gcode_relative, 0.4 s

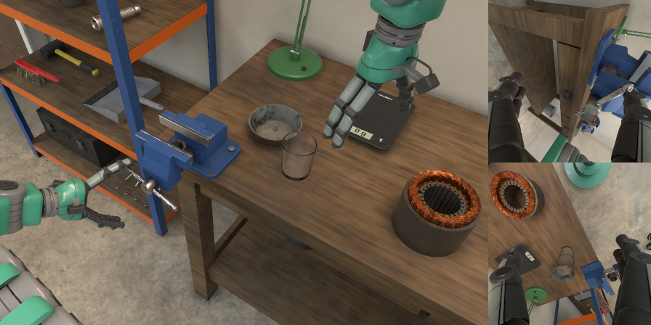R 455 -278 1203, 0 0 -100, 11 99 0, 126, tips 0 -75 146, 12 74 147, -12 74 147. L 807 49 888, -5 -88 -47, 17 -47 87, 126, tips 0 85 141, 12 -74 147, -12 -74 147. Camera 173 186 1648, 54 -41 -74, -59 -80 1

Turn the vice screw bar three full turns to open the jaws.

T1 G91 G1 X0.0 Y0.8 Z0.1 A0.0 B0.0 C0.0 S116.3
T1 M100 (thumb) 0.0 9.6 0.0
T1 M100 (index) 0.0 -9.6 0.0
T1 M100 (middle) 0.0 -9.6 0.0
T2 G91 G1 X-33.5 Y-9.4 Z-72.7
T2 M100 (thumb) 0.0 -7.4 3.3
